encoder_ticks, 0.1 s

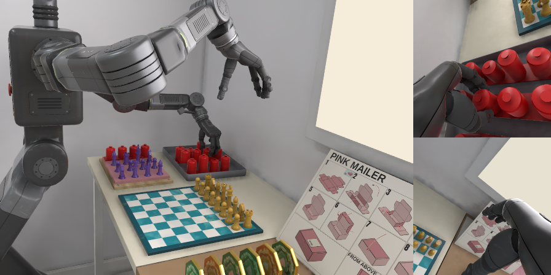R joints 110 76 -84 116 -100 80 -139, 434 -344 411, 5 0 -100, 100 0 5, 96, tips 15 -12 123, 21 106 124, 4 106 125, -13 107 122, -28 104 102. L joints 53 15 -27 42 66 -73 -66, 604 168 67, -2 -4 -100, -40 92 -3, 27, tips 14 -26 124, 24 -68 125, 5 -68 125, -10 -43 56, -22 -42 51. Torso joints 374. Base. Camera -52 -1155 565, 42 86 -28, 91 -42 7
3303,2918,1092,3373,910,2960,462,96,15,-12,123,21,106,124,4,106,125,-13,107,122,-28,104,102,2655,2218,1738,2521,2799,1215,1299,27,14,-26,124,24,-68,125,5,-68,125,-10,-43,56,-22,-42,51,374,0,0,2048

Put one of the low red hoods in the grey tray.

3303,2918,1092,3373,910,2960,461,96,15,-12,123,21,106,124,4,106,125,-13,107,122,-28,104,102,2658,2200,1740,2463,2798,1245,1264,12,16,-41,119,22,-60,123,5,-60,122,-11,-43,55,-21,-42,51,374,0,0,2048
